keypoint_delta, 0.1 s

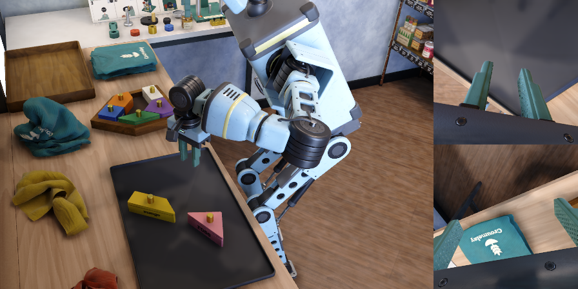R -110 648 1680, 0 100 0, 17 0 -99, 110. L -67 803 987, 0 100 1, -78 0 63, 31. Base. Camera 909, 0 61 79, 100 -1 0

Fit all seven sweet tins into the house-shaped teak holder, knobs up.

R500500500500500500500500500 L520500438500500498500500498 B500500500
